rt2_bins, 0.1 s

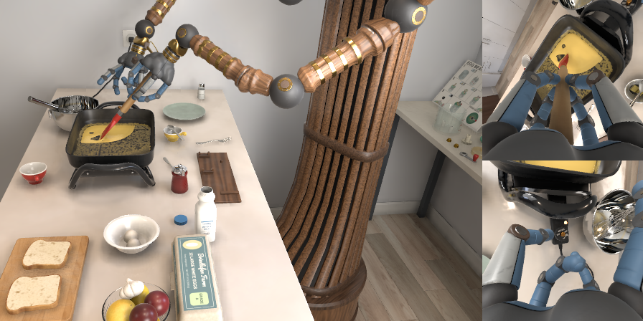R 577 -682 138, 46 10 -88, 20 -98 0, 55, tips 0 -37 179, 141 0 160, 0 38 178, 26 0 113. L 673 -414 243, 53 -36 -77, -61 -79 -4, 20, tips 0 20 178, 20 1 179, 0 -20 178, -19 0 178. Base. Camera 1450 920 844, -62 -61 -49, -73 68 8

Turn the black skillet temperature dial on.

0 128 128 128 128 128 128 183 128 128 128 128 128 128 128 128 128 128 128 128 116 135 134 134 139 127 248 128 128 128 128 128 128 128 128 128 128 128 128 128 128 128
